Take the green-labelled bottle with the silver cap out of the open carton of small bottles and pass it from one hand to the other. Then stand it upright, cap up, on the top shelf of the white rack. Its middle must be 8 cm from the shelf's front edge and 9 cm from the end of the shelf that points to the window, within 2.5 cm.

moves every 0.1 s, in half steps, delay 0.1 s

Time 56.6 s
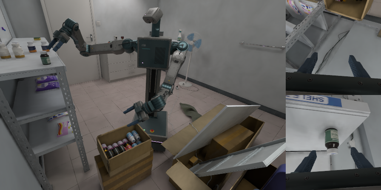C528 R355540483450564442576500435084e368562583 L478627411417555498533546418076e550618496

R522474526
R512486514500506500500
hold
hold
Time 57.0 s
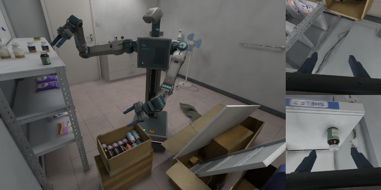C528 R357538486447565445572500431084e369564579 L478627411417555498533546418076e550618496

hold
hold
hold
hold
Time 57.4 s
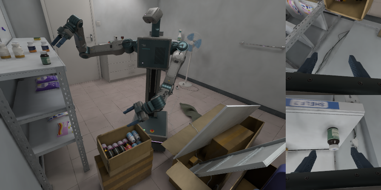C528 R357538486447565445572500431084e369564578 L478627411417555498533546418076e550618496

hold
hold
hold
hold
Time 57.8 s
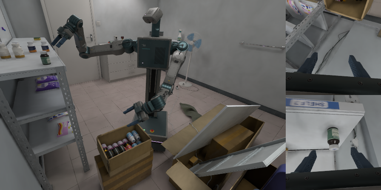C528 R357538486447565445572500431084e369564578 L478627411417555498533546418076e550618496

done
